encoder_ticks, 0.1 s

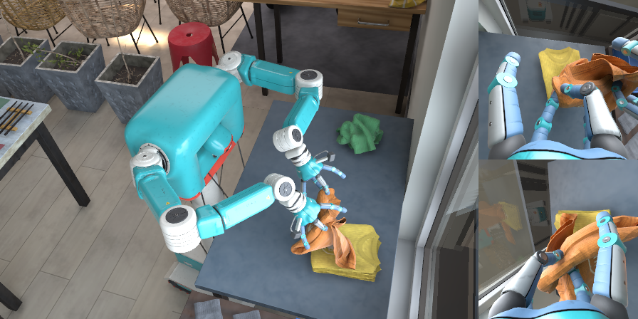R joints 96 58 -83 101 72 -60 -73, 593 -172 226, 59 15 -79, -68 62 -39, 0, tips 0 2 121, 75 0 122, 0 16 121, -75 0 122. L joints 94 20 -67 87 -125 88 52, 542 -44 227, 60 -8 -80, 66 -51 55, 0, tips 0 13 121, 75 0 122, 0 1 123, -75 0 122. Torso joints 411. Base. Camera 839 -873 1369, -40 54 -74, 87 48 -12
3137,2709,1105,3198,2865,1362,1221,0,0,2,121,75,0,122,0,16,121,-75,0,122,3113,2274,1291,3035,631,3049,2637,0,0,13,121,75,0,122,0,1,123,-75,0,122,411,0,0,2048

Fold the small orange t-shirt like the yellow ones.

3145,2696,1109,3200,2878,1345,1232,0,0,28,96,75,0,122,0,-21,90,-76,0,121,3111,2292,1296,3057,648,3068,2637,0,0,-15,100,75,0,122,0,38,79,-75,0,122,411,0,0,2048
